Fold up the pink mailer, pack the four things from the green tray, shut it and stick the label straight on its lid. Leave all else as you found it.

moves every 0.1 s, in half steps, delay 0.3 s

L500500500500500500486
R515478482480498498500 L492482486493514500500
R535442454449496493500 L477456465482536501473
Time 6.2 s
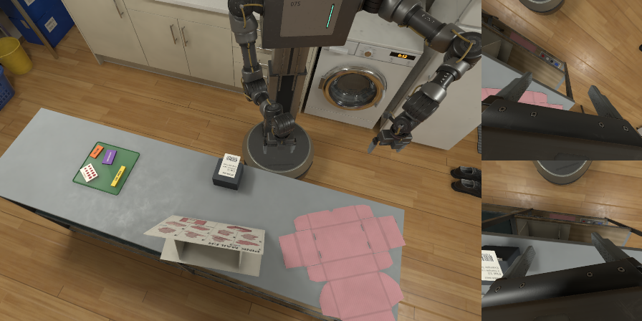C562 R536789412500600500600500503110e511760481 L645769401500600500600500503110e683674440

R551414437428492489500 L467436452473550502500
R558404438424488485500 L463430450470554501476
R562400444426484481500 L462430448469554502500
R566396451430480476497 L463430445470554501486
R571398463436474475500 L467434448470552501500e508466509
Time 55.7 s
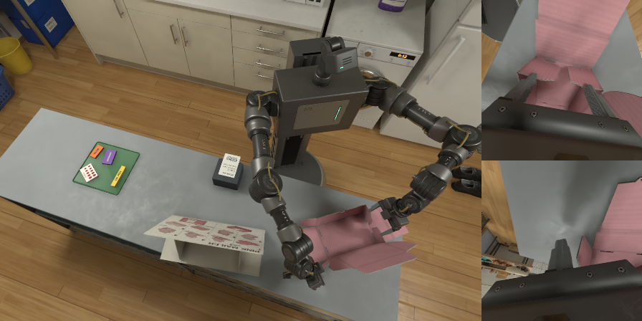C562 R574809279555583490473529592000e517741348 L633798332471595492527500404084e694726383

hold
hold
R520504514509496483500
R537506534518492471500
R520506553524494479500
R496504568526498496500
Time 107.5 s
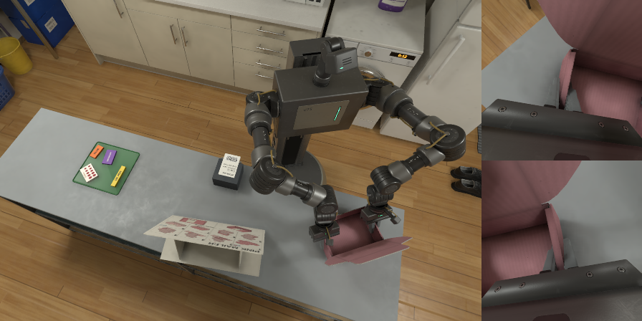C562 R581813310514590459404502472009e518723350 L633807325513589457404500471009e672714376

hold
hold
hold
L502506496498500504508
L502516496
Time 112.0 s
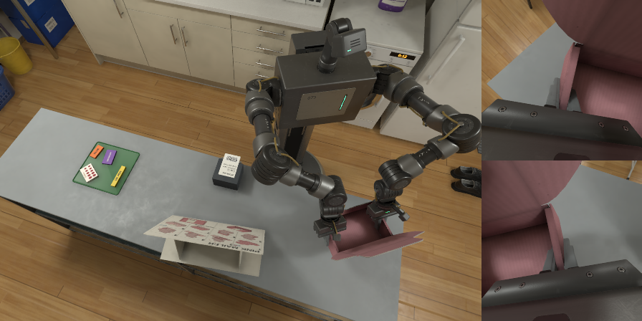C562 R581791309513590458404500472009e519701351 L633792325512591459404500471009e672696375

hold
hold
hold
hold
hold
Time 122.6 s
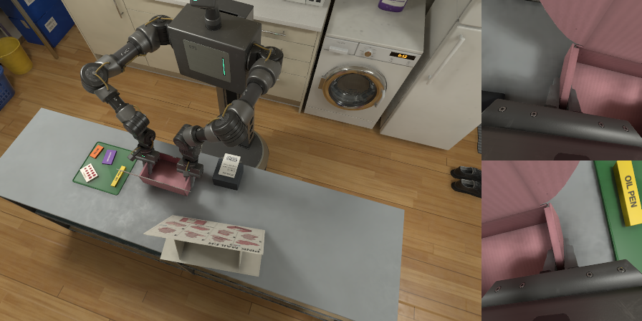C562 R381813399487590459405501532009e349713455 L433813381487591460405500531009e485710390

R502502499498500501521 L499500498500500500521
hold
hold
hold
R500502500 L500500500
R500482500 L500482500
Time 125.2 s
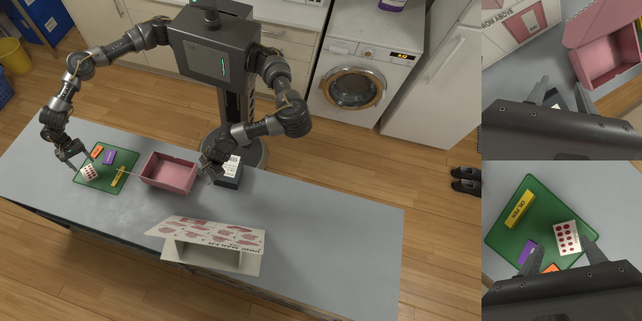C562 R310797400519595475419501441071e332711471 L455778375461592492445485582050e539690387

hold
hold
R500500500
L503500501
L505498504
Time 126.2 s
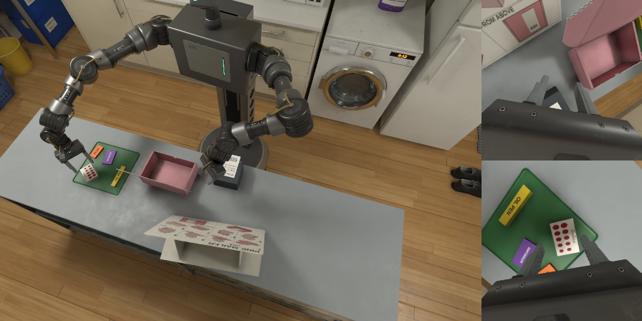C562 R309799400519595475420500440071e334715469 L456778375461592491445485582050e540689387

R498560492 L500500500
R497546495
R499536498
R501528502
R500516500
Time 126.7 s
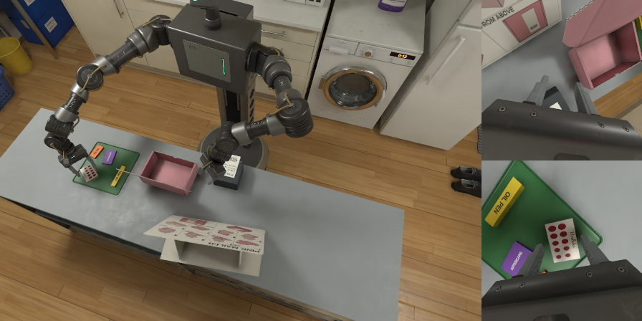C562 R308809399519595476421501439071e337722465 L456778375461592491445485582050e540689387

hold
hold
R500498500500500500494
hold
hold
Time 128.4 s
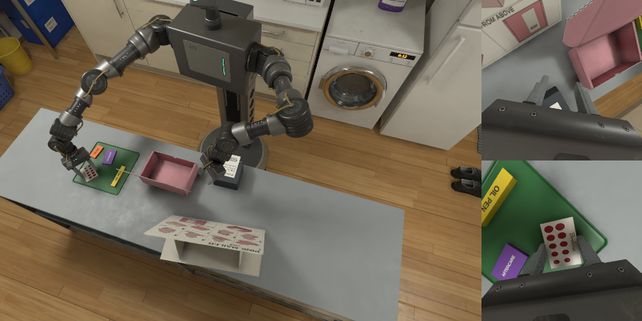C562 R308814399519595476421500439057e339728464 L456778375461592491445485582050e540689387

R501496502
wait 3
R504470500500502500500
R512440500500504500500
R527414498500506500500
R547408500500510500500
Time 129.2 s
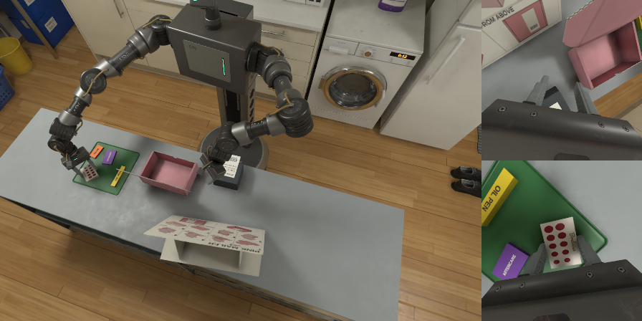C562 R308813400519595476421501439057e339727464 L456778375461592491445485582050e540689387

R567410502500516500500
R583424507502520499500
R601454514502524499500
R618482523502528499500
R626498528499528498500
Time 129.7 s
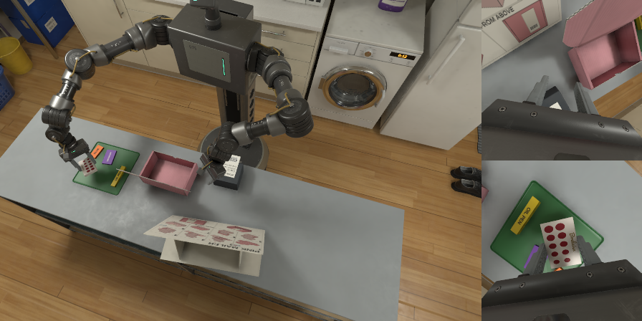C562 R317793399516595474416500446057e330709474 L456778375461592492445485582050e540689387

R629500530499530498500
R629500530502530499500
R630500528502530499500
R630500511502530499500
R628502492502530499500e560490420
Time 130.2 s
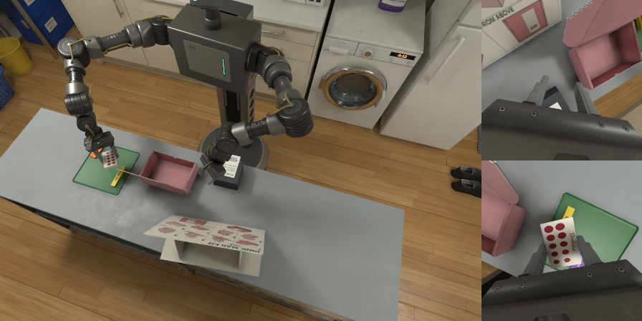C562 R347787405509595470405499469057e325705483 L456778375461592492445485582050e540689387

R627500471500530500500
R623500457500530500500
R623500453500530500500
R619500453500530500500e617494412
R621498454500530500500e634474421
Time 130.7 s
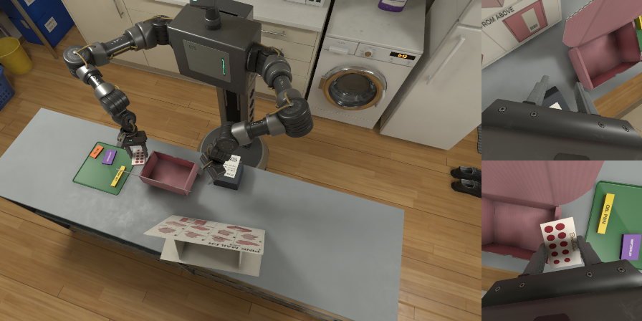C562 R380787406501595469400500495057e337704466 L456778375461592491445485582050e540689387

R617502454500530500500e637480433
R599526462500526500500
R572552472497518499500
R536576486497510499500
R510584497
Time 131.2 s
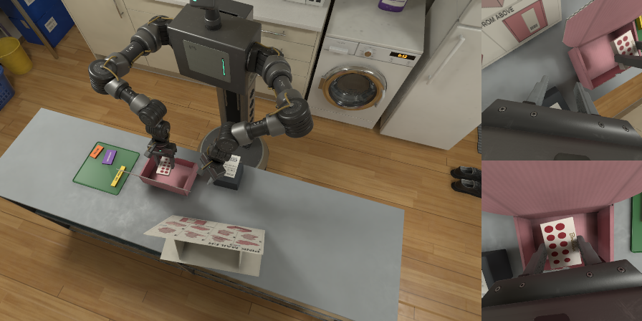C562 R412788393493595471403500523057e369701444 L456778375461592491445485582050e540690387

R498580501
R497564502
R498548501
R500532500
R500516500
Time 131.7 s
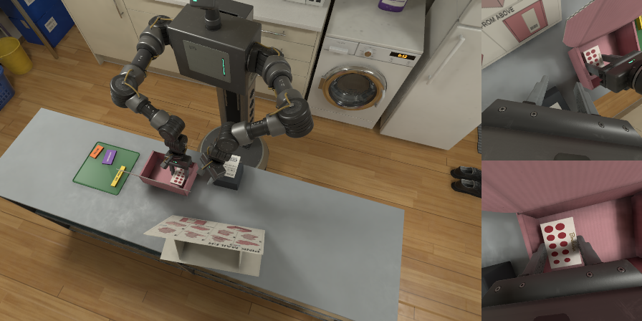C562 R422806389490595471405500531057e382714438 L456778375461592491445485582050e540689387

R498504501
hold
hold
R500500500500500500510
R500500500500500500509
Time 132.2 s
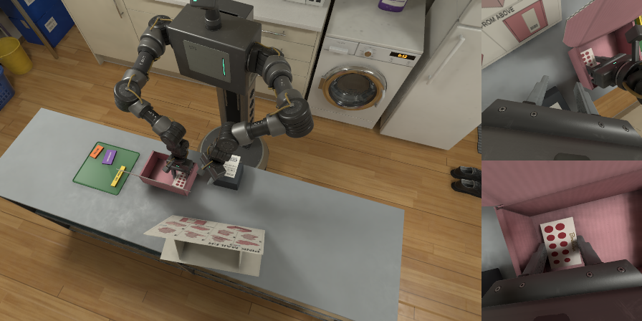C562 R422813389490595470405500531057e382720438 L456778375461592491445485582050e540689387

hold
hold
R500496500
R500474500
R500450500
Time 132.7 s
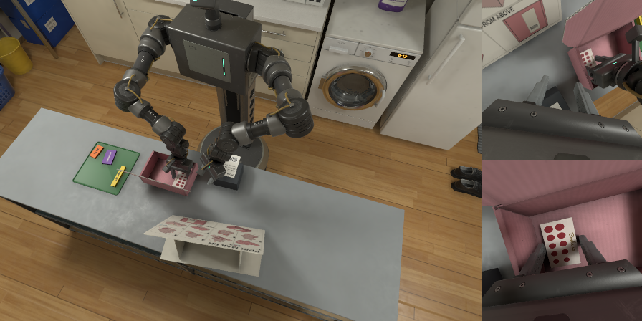C562 R422813389491595470405500531066e382720438 L456778375461592491445485582050e540689387

R500422500
R498408504
R474406511e467428515
R447418520500498500500e450422525
R413450530502494499500e421434540
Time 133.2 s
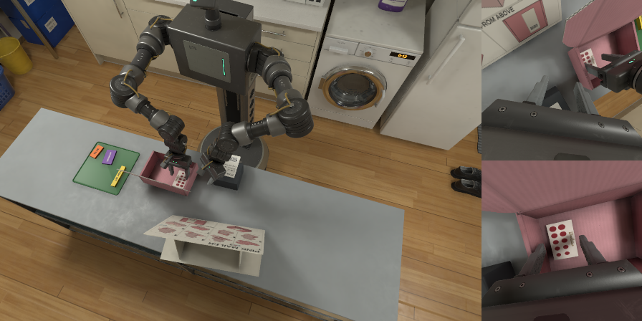C562 R422801389491595470405500531066e381714439 L456778375461592492445485582050e540689387

R387482541502492499500e396464552
R373500545502492499500e388484562
R371502546500494500500e391496567
R374500547500494500500e393498578
R379500546500492500500
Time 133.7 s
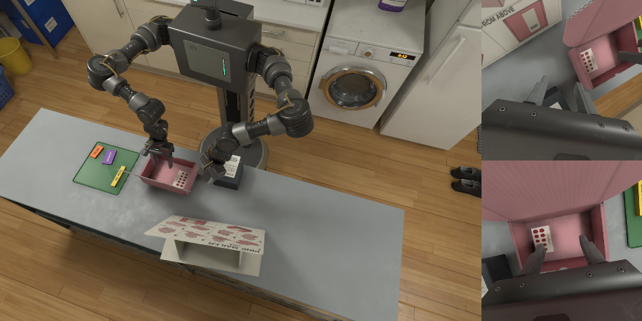C562 R403787396492595470404501527066e365697447 L457778375461592491445485582050e540689387

R379500546501492502500
R378500545501494502500
R374502547502494499500
R376502546502492499497e433506598
R383510542500492500500e447510587
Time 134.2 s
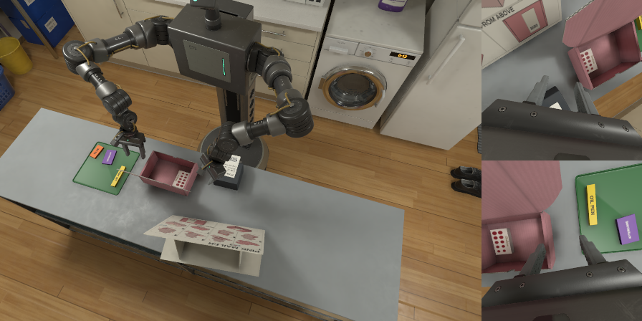C562 R370787408493595469402500521066e337697467 L456778375461592491445485582050e540689387

R389522540500494500500e456516579
R405536535500496500500
R421544528498496501500
R447542520
R469532511
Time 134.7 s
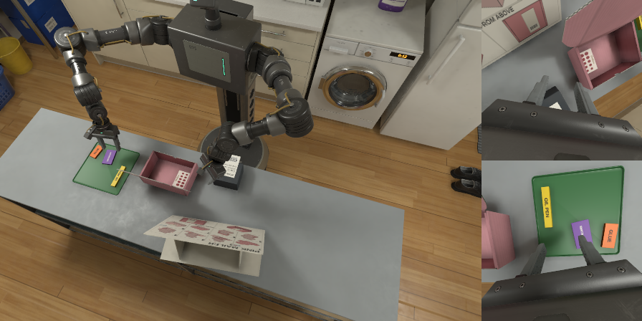C562 R339791420496595470401501515063e321700491 L456778375461592491445485582050e540689387

R489516504
hold
hold
hold
R497528495
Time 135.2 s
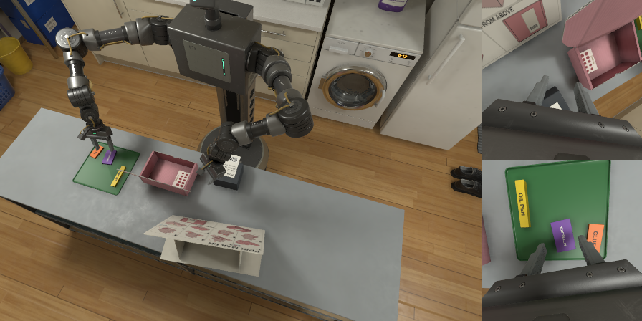C562 R329799423496595469401500513063e317706499 L456778375461592491445485582050e540689387

R495554491
R494560494
R495546496
R499536498
R500528500
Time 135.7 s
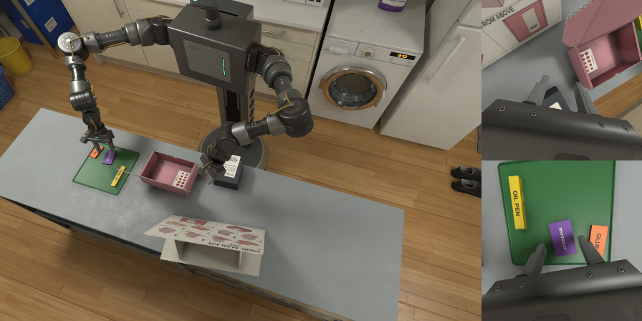C562 R328806422496595469401500513063e318710497 L456778375461592491445485582050e540689387

R501516502
hold
hold
R500500500500500500494
hold
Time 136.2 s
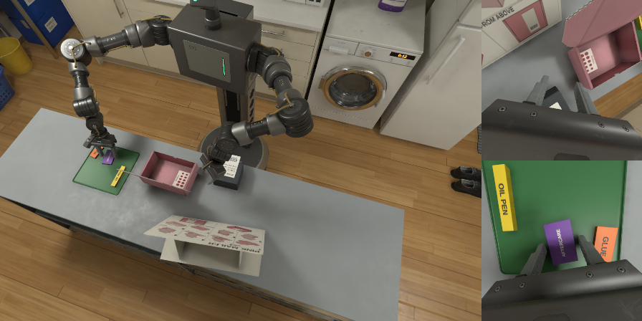C562 R328813422496595469401500513063e318715495 L456778375461592491445485582050e540689387

hold
R500500500500500500494
hold
R500500500500500500494
hold
hold
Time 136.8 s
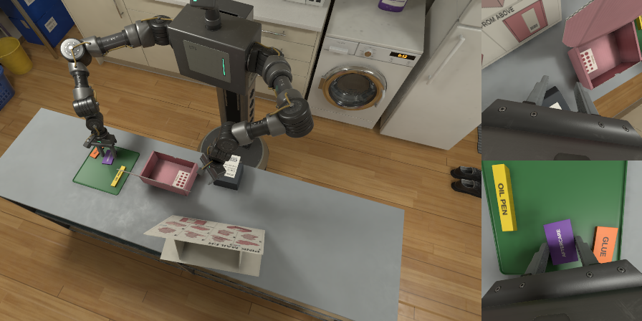C562 R328813422496595469401500513051e318715495 L456778375461592491445485582050e540689387

hold
R501498502500500500494
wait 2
R500500500
R500496500
R503470498
R510438497
R523412491e503444501
R537402488502502499500e510436489
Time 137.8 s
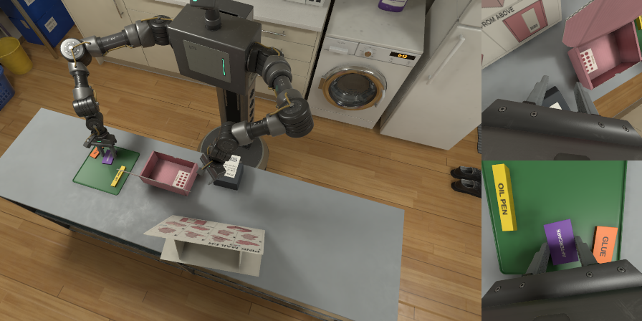C562 R328813422496595469401500513049e318715495 L456778375461592491445485582050e540689387

R561410478503504501500
R587430470501506502500
R608460459500508500500
R621486456502508499500
R629498454502508499500e565486401
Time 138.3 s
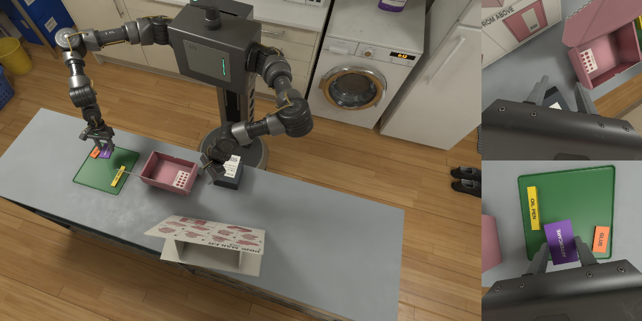C562 R335793419496595469401501515049e320703494 L456778375461592491445485582050e540690387

R630500456500508500500
R630500456500508500500
R630500456500508500500
R627500455500510500500
R625504456500508500500e605502419
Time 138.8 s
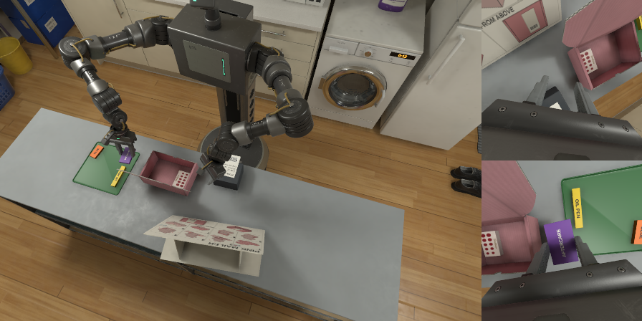C562 R366787408493595470402500522049e334697471 L456778375461592491445485582050e540689387

R609522464498506501500e597512433
R586546472497506499500
R549572485
R515586494
R497582499
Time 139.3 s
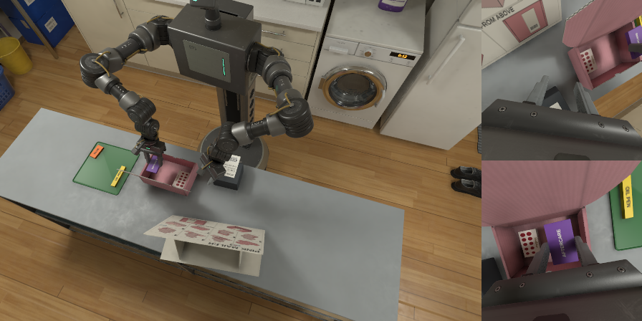C562 R399789397491595471404500529049e360699449 L456778375461592491445485582050e540689387

R497566502
R499550503
R501532502
R500516500
R498506501
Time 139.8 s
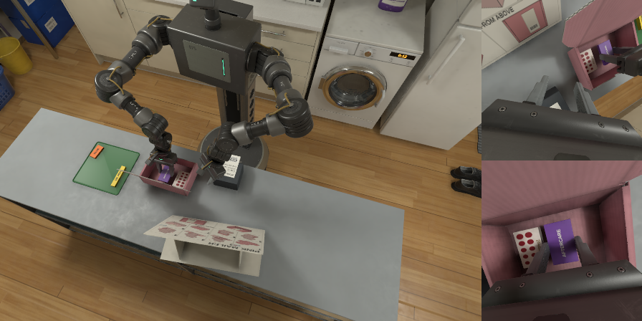C562 R405809395491595470405501531049e366713444 L456778375461592491445485582050e540689387

hold
hold
R500498500501500502510
R500498500501500502509
hold
